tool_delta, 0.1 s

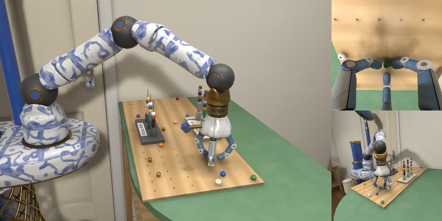R 144 425 669, 0 100 -1, 29 1 96, 25, tips 0 -20 132, 18 11 133, -18 10 133. Base. Camera 446, 0 37 93, 100 -1 0

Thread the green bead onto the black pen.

R500500511500500500492t500504500i496497500m505497500 B500500500
